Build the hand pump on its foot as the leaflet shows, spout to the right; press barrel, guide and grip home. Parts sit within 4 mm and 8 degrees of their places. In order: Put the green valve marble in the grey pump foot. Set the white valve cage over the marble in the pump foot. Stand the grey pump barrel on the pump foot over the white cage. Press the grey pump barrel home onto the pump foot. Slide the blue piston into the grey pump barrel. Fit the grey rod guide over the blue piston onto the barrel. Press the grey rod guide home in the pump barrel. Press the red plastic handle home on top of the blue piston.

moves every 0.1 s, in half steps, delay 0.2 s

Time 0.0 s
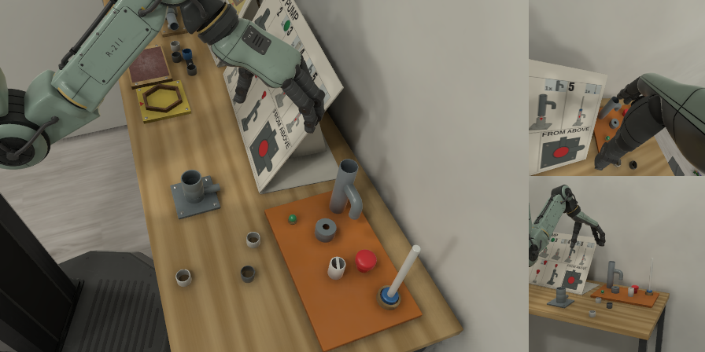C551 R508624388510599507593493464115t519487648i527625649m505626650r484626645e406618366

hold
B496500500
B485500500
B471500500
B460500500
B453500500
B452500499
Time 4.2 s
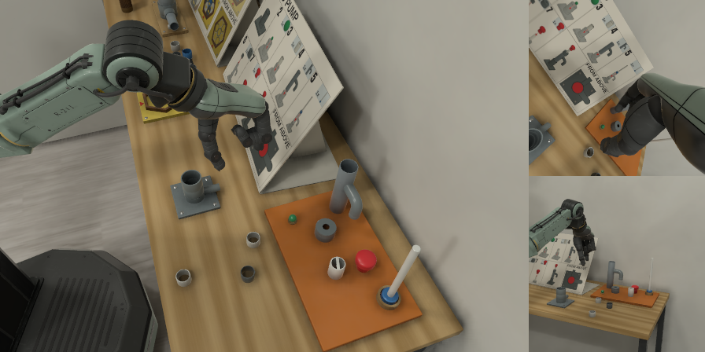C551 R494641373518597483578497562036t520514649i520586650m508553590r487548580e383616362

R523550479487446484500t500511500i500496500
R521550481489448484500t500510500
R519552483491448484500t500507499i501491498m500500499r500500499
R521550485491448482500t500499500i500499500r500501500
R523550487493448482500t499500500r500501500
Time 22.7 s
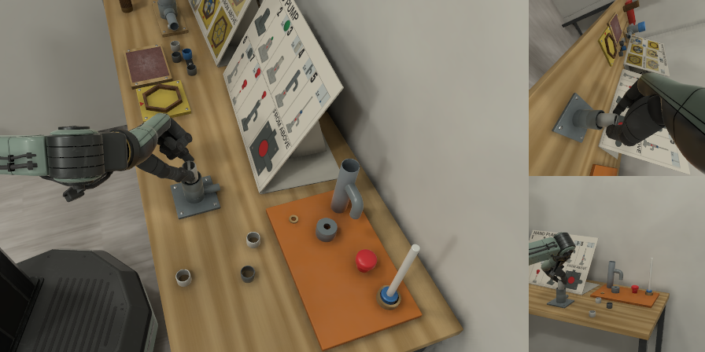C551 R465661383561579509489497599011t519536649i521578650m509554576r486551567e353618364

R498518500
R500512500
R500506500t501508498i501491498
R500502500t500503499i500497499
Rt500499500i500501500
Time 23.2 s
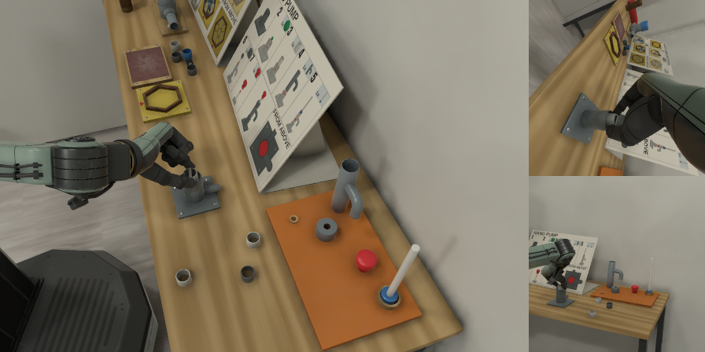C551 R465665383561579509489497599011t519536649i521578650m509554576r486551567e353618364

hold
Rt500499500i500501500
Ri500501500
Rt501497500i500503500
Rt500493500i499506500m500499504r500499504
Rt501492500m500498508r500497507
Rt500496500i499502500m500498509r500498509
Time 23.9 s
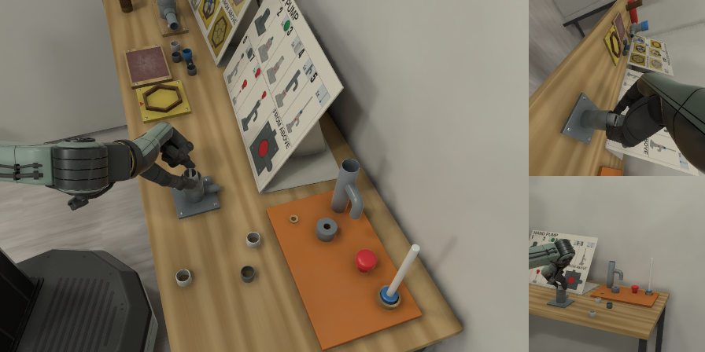C551 R465665383561579509489497599016t519533649i521581650m509554576r486551567e353618364

Rm499499508r500499507
Rt500501500m499500503r500500505
Rt500501500m500500503r500500503
Rm500500503r500500502
hold
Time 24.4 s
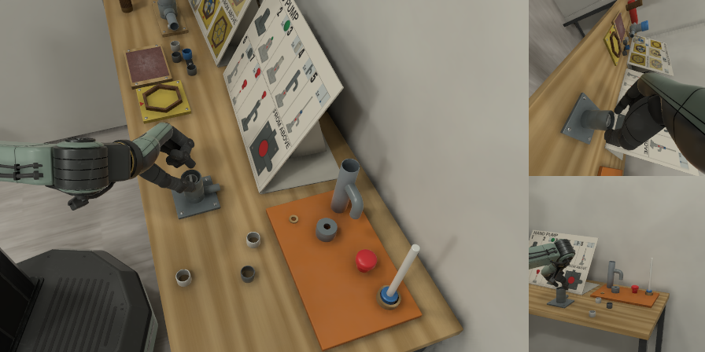C551 R465665383561579509489497599022t520528649i520585651m508552587r487548578e353618364

Rm500501502
hold
R502498500t500499500
R506484494t500496500i500504500
R515468483500498500500t500495500
R537462467500496500500i500504499
R560462456500494500500
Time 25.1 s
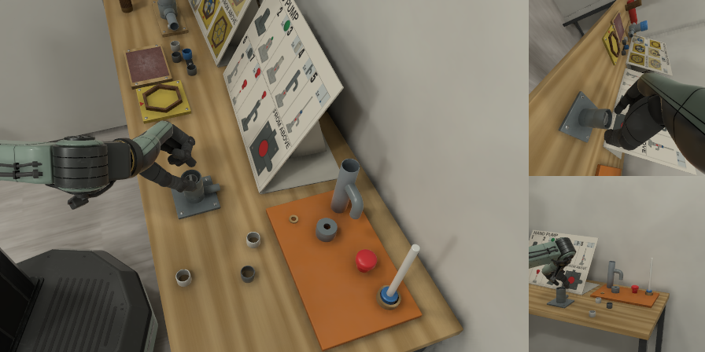C551 R466662382561578509488497599026t520525649i520588651m508553590r487549579e355619363

R580460455500492500500
R592458460500492500500
R597458470500492502500
R599460478500492502500
R602464486500492500500
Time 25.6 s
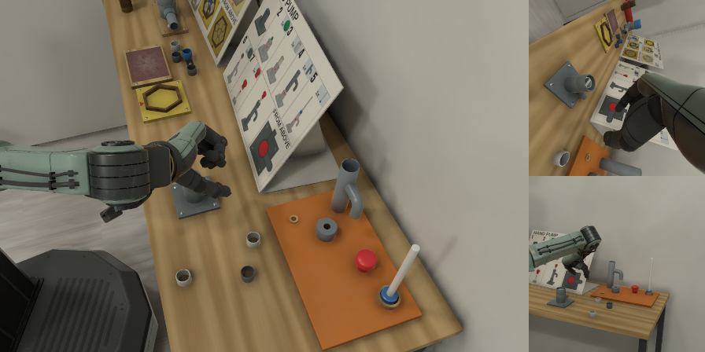C551 R488651371560579514481497598029t520523649i520589650m508553590r487549579e381616356

R602468492502492500500
R604472498502494500500
R602478504500494500500
R592486508500494500500
R585492513500494498500
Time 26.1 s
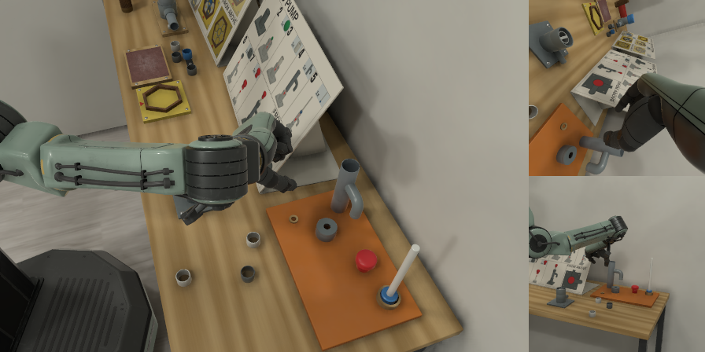C551 R516643369558579520474495596029t520523649i520589650m508553590r487549579e412603349

R569498513500496498500
R553500512500496498500
R530502509
R512500504
hold
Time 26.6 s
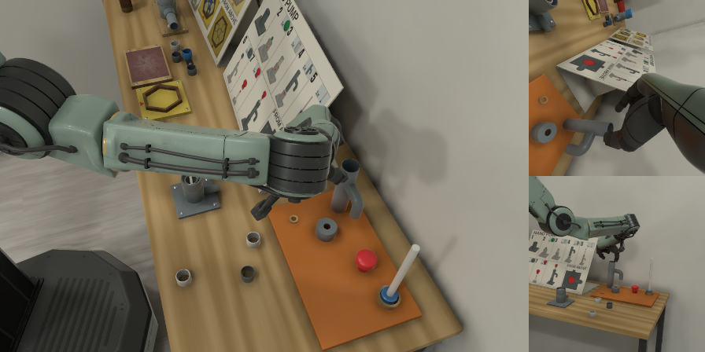C551 R533642372558578523469495595029t520523649i520589650m508553590r487549579e430589348

hold
hold
hold
R510512504
R518524507
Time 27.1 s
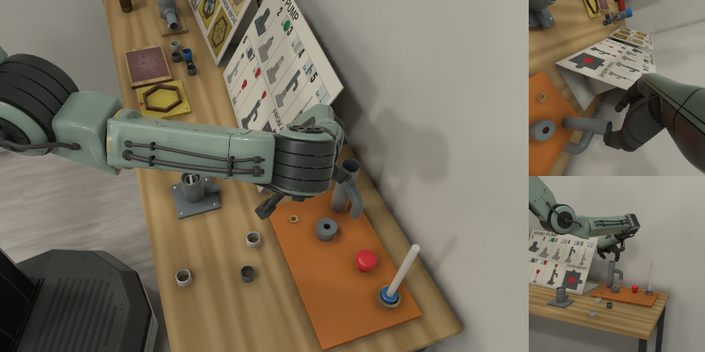C551 R534642372558578522469495595029t520523649i520589650m508553590r487549579e430589348

R522528509
R524528509t500503500
R520524507t500506500i500496500
R514518505t500506500
R506510504t500505500
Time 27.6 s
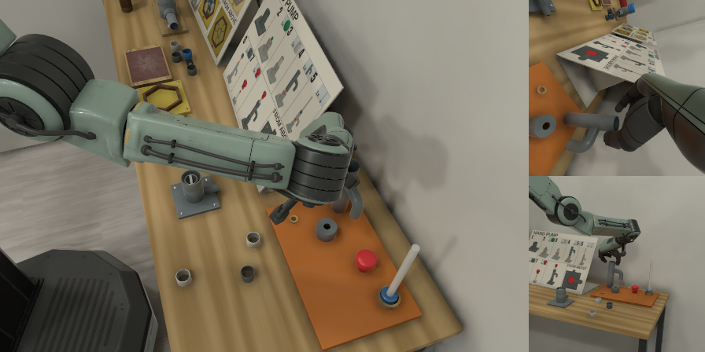C551 R540649374558578523469495595026t520526649i520589650m508553590r487549579e438581348

Rt500504500i500496500
Rt500504500
Rt500504500i500497500
Rt499504500i500496501
Rt499500500i500499500
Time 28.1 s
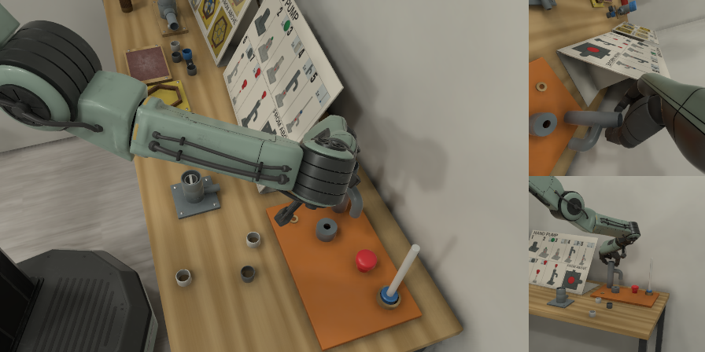C551 R540650374558578522469496595017t520532649i520584650m508553590r487549579e440578348

R500496500t501506499i501494499m500500499r500500499
R500482498t502513496i502488496m500499496r500500496
R500464498t502520494i502483495
R500458500m500500496r500500496
R496458498i502482496m500500496r500500497
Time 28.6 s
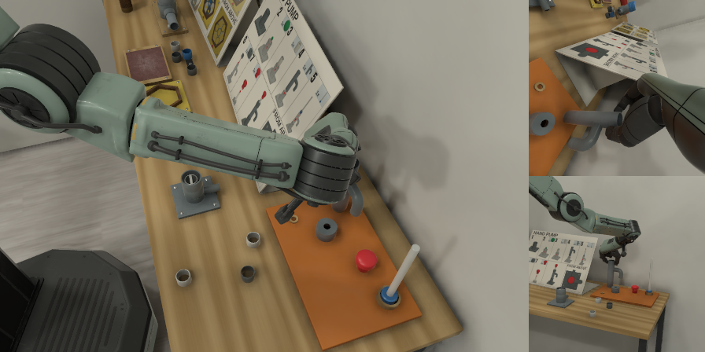C551 R540646374558578522469496595013t520535648i520582649m508552587r487549576e438581348

R478468489m500500496r500500497
R455478478m500500496r500501497
R441482476500500500500
R433484483i503482495m500500496r500501497
R427486489500500500500
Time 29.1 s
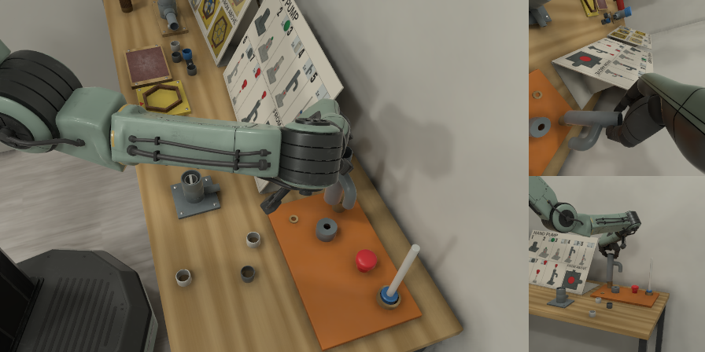C551 R532638370558578522470496595013t520535648i520582650m508552581r487549572e428591348

R420486493m500500497r500501497
R412486498m500501498
R406488504500500500500
R400488510m500502498r500501499
R398492514
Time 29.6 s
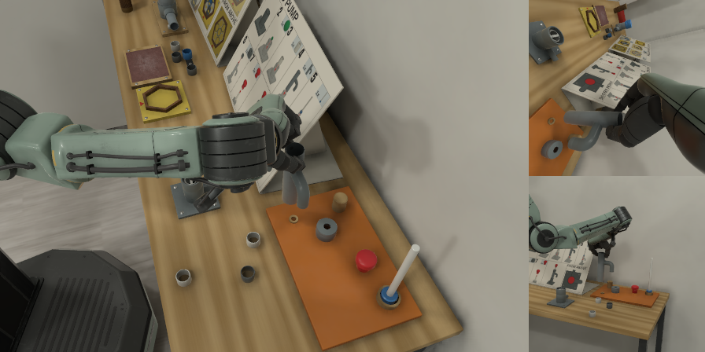C551 R509634369559578521470497595013t520535648i520581650m508553577r486551568e408606350

R399494520500500502500
R401498526
R401500530500500500500
R405502534500500500500
R413504535
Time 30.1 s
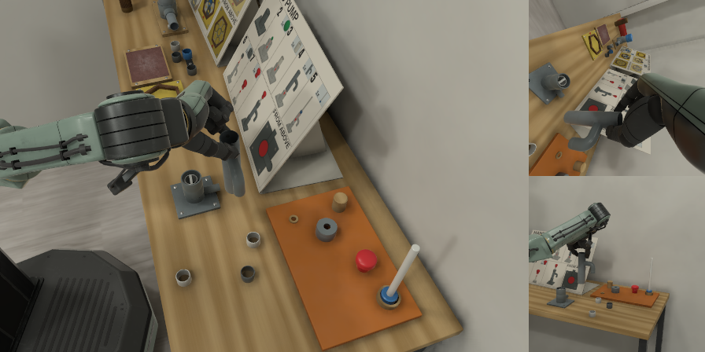C551 R481632376559578520471497596014t520535648i520581650m508554575r486551568e383616356

R431506531
R453506524
R475506513
hold
R500500500
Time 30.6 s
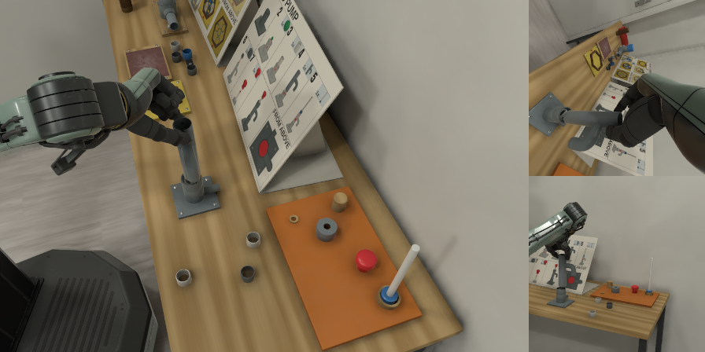C551 R465633383559578520471497596014t520535648i520581650m508554575r486551568e367618361

hold
R500500500
R500504500
R500510500500502500500
R500514498
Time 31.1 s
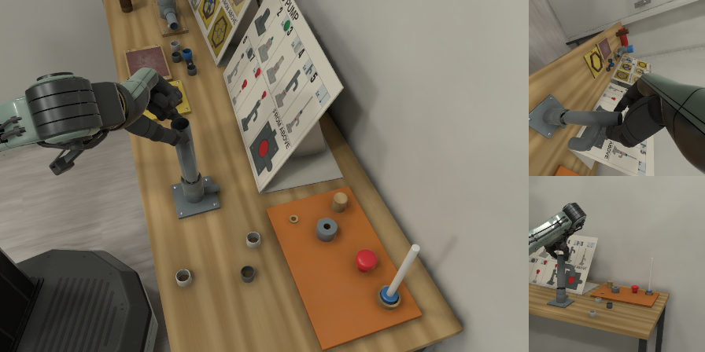C551 R465634383559578520471497596014t520535648i520581650m508554575r486551568e367618361

R500514498
R500518500
R500522500
R498520500
R498516500
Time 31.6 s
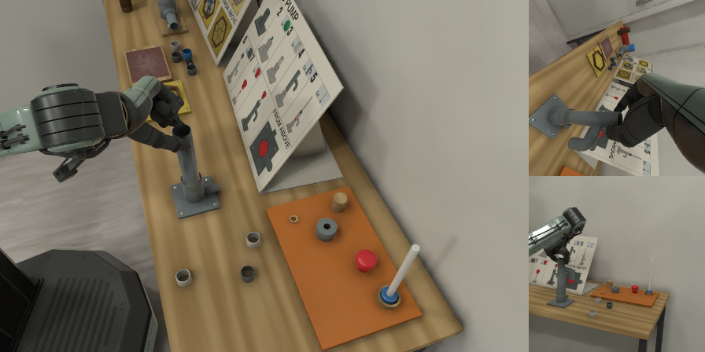C551 R465639383559578520472497596014t520535648i520581650m508554575r486551568e365619361

R500512500
R500510500
R500506500
hold
hold
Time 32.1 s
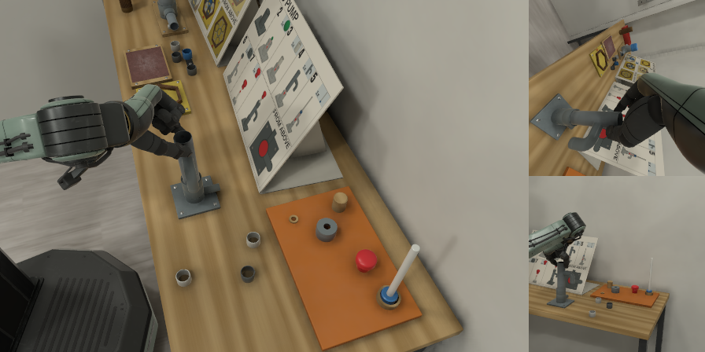C551 R465641383559578520472497596014t520535648i520581650m508554575r486551568e364619361

Rt501511497i501488497
Rt500503499i500497499
Rt500499500i500501500
hold
Rt500499500i500501500
hold
Rt500497500i500503500
Rt501496500i500503500
Rt501497500
Rt500497500i499500500m500499506r500498505
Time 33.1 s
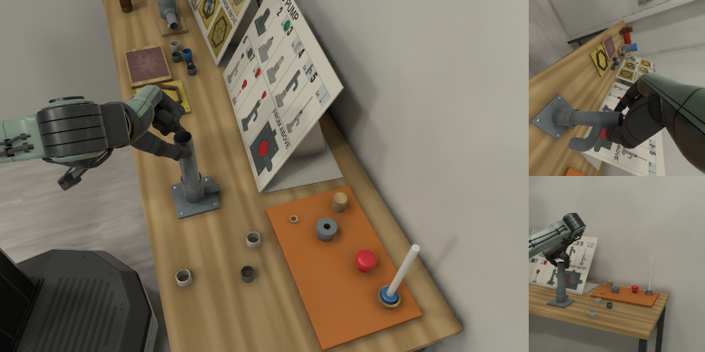C551 R465642383559578520472497596020t519531648i520586650m508554575r486551568e363619361

R502496502498500504500t500497500i500499500m500497509r500497508
R504482504493500518500m500499510r500497508
R506468504487500529500t500502500i500498500m499500509r500499508
R508464504485498535500t500504500i501495500
R506470504487498531500
